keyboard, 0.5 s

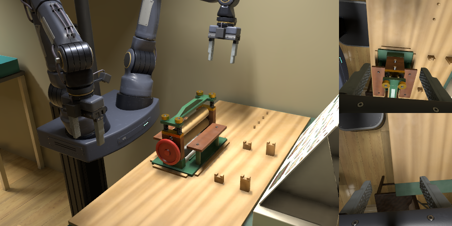R -242 463 875, 0 100 0, 84 0 -54, 78. L 179 401 1345, -13 97 -20, 84 0 -54, 80. Base. Camera 691, -2 42 91, 100 5 0

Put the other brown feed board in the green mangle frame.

R> r1 z3
